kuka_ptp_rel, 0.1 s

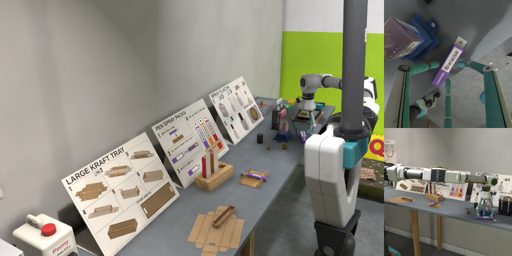R joints 106 81 -114 45 -79 81 -67, 444 -766 832, 0 0 -100, -86 -51 0, 54, tips 0 -33 199, 29 17 200, -29 17 200. Torso joints 286. Base. Camera -246 899 1621, 62 -68 -39, -76 -65 -5

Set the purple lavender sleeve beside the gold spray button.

PTP_REL {A1 -0.26, A2 -0.07, A3 0.04, A4 -0.11, A5 0.16, A6 -0.15, A7 -0.07}
GRIP(54.3)
